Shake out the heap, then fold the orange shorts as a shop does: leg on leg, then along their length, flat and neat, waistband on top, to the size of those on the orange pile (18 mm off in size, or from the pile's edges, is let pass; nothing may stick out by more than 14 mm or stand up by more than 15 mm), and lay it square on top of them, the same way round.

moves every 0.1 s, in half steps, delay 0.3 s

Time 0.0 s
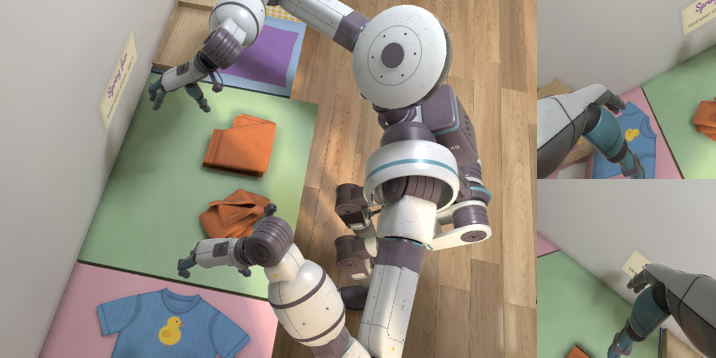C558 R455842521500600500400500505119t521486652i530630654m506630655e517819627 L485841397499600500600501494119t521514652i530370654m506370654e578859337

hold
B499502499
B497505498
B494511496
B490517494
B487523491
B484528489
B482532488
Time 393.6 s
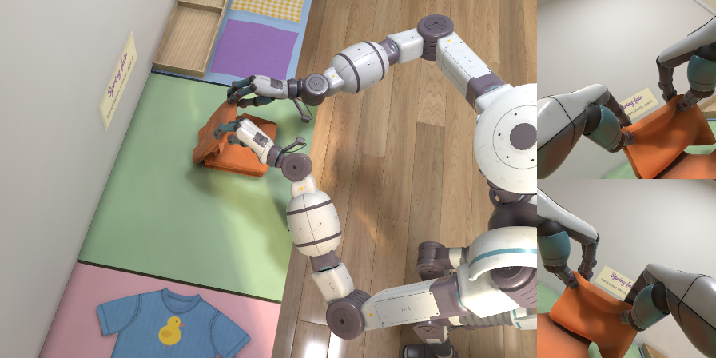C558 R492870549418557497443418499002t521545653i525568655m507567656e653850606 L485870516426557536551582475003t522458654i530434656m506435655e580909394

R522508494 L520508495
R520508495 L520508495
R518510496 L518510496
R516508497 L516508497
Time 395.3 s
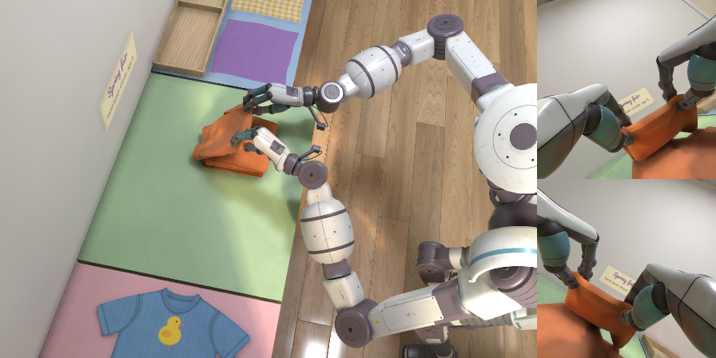C558 R504875546418557497443418499002t521545653i525568655m507567656e662851608 L497875514426557536551582475003t522458654i530434656m506435655e587916390

R522514496 L522516496
R522520496 L522516494
R521520497 L522518494
R522520494 L520520495
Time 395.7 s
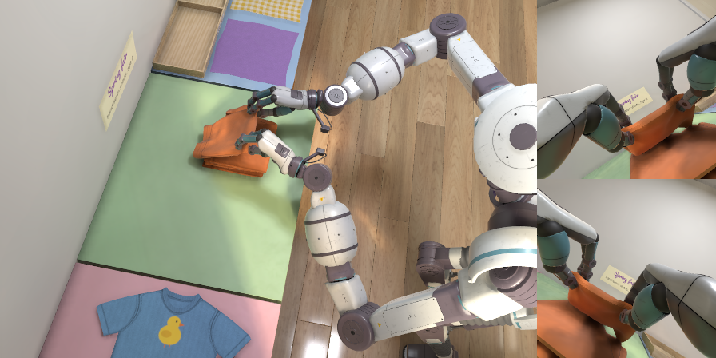C558 R507877546418557497443418499002t521545653i525568655m507567656e664851609 L500878513426557536551582475003t522458654i530434656m506435655e589918388

R522520494 L521520497
R521520497 L521520497
R519520498 L521520497
R518518496 L518518496e515508489
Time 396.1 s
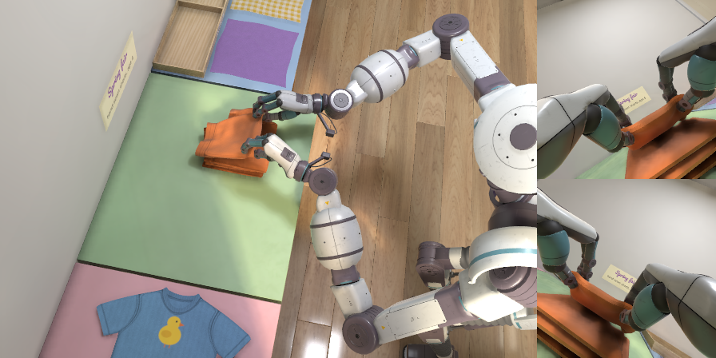C558 R512882545418557497443418499002t521545653i525568655m507567656e667852609 L505882512426557536551582475003t522458654i530434656m506435655e593921387

R518518496502500499500 L518518496e513508490
R516518497 L515518495e514508491
R514516498 L514516498
R512514497 L510512498
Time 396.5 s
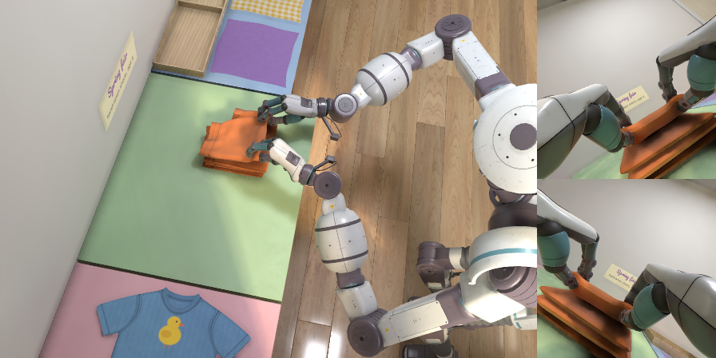C558 R516885544418557497443418499002t521545653i525568655m507567656e670852609 L509886512426557536551582475003t522458654i530434656m506435655e597923385

R510512498 L510512498
hold
hold
Lt502479493i499518494m500507497
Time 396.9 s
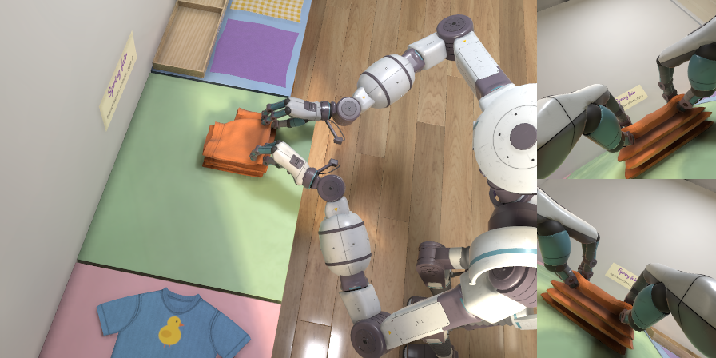C558 R519888543418557497443418498002t521545653i525568655m507567656e672853610 L512889511426557536551582475003t522458654i530434656m506435655e600925384

Lt502476492i499520493m501508496
Lt503473491i499522492m501509496
Lt503470488i500523490m501510495
Lt504466487i501524490m501511495
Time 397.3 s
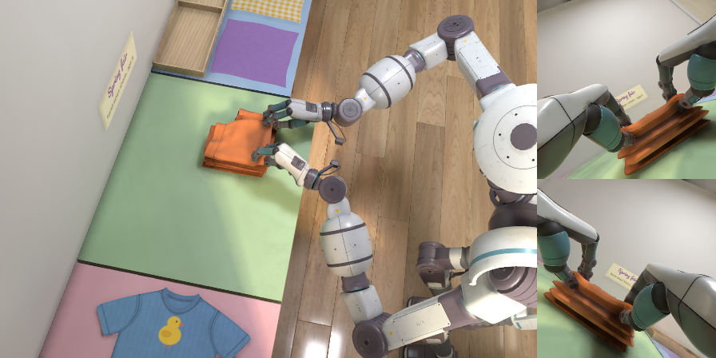C558 R520889543418557497443418498002t521545653i525569655m507567656e672853610 L513889511426557536551582475003t521457654i529433656m506435655e600926384

Lt505465486i503525489
R500504500 Li502526489
R502504499 L500504500m500511494
L502504499
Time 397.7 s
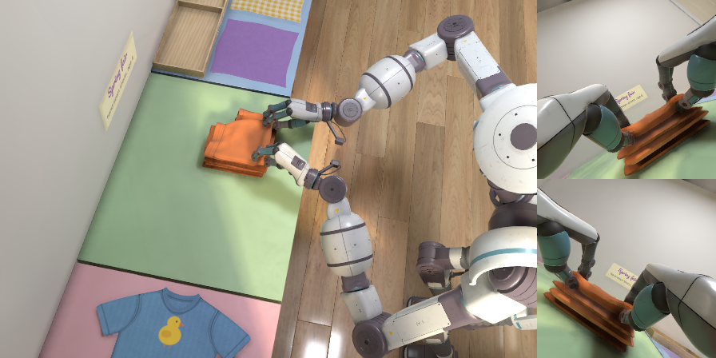C558 R520889543418557497443418498002t521545653i525569655m507567656e672853610 L513889511426557536551582475002t521458654i527434656m506436655e600926384

R504506498
R503506497499502498500 L502504499499502498500
R503506497 L502504499
R503506497
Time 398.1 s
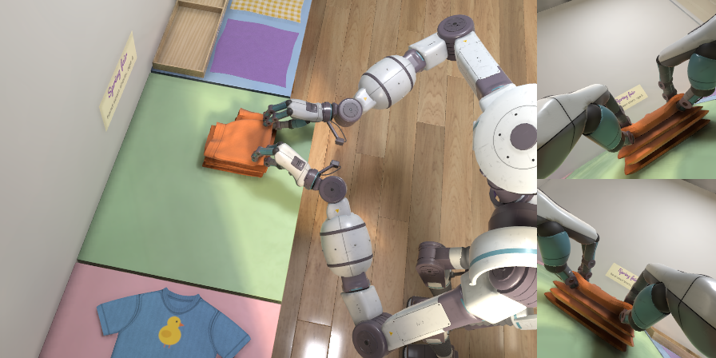C558 R520889543418557497443418498002t521545653i525569655m507567656e672853610 L513889511426557536551582475002t522458654i529435656m507435655e601926384

L500504500
L500504500500500500500
hold
hold
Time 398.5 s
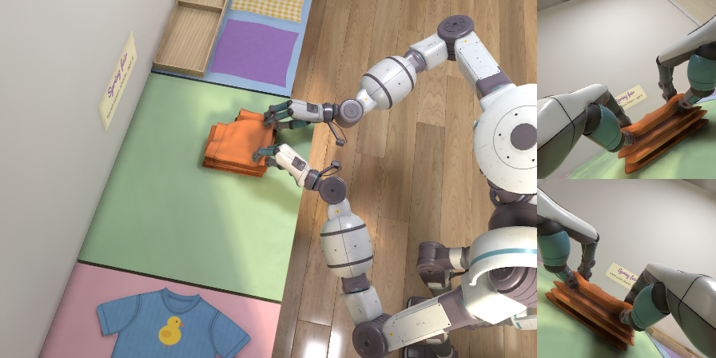C558 R521889543418557498443418499002t521545653i525569655m507567656e672853610 L514889510427557537551582474002t521458654i529435656m506436655e600926383

R500504500
R498502501500500500500t503526490i504480492m500490495 L498502501t503470489i499521491m500508495
R497500499t502512495i504492496m499499497 L496498502t501485495i500506497m500499498
R496498500t500497499i503506499m499508498 L496496502t500500498i498495498m500489499
R496496500t499493500i501510500m500510499 L496494502t499505499i494486499m500488500
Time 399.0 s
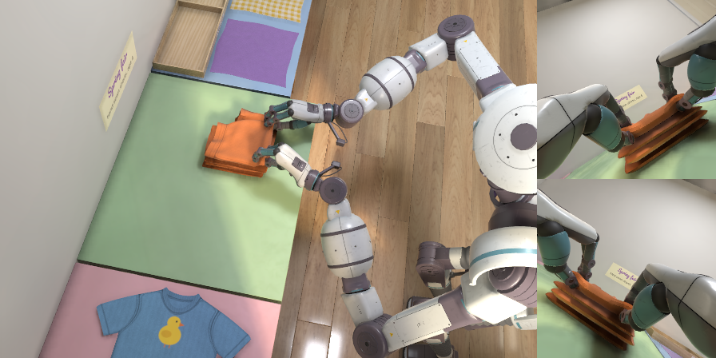C558 R521889543418557498443418499002t521545653i525569655m507567656e672853610 L514889510427557537551582475002t521458654i529435656m506436655e601926383

R498494501t499491501i501509500m500509500 L497494499t500507500i497486499m500489500
R500494500t499492501 L500494500i498488499
Rt499492501i500501500m500501500 Li499497500m500499500
Rt500493501 Li500501500
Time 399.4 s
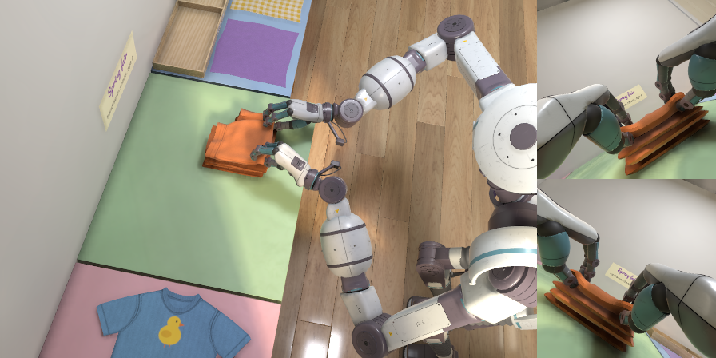C558 R521889543418557498443418499010t522543652i529574654m505574654e672853610 L513889511427557536551582474011t521459653i531429654m506426654e600925383

R505502497 L506500499i501503501
R512502497t500493501 L510500498
R516502497 L516500497
R519504498t500493502i500501500m500501500 L518500496t501500500i500499500m500499500e503502492
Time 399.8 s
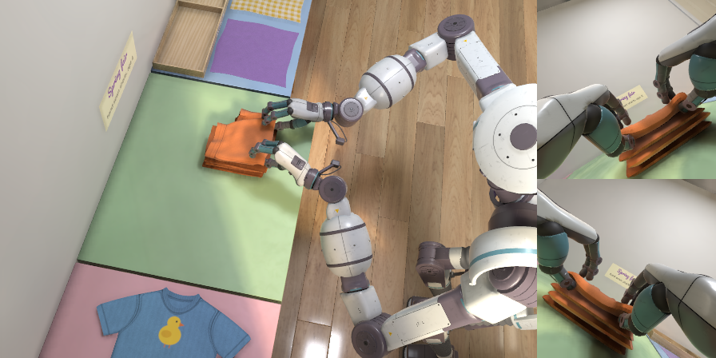C558 R521888543418557498443418499020t521539652i530579655m506579654e672853610 L513888510427557536551582474023t521463653i529420654m506421654e600925383

R521504497t500493502 L520500495i500499500
R522504496t500492502 L520500495
R524504495i500501500m500501500 L522500496m500499500
R524504495t500491501i500501500m500501500 L524500495t500501500i500499500m500499500
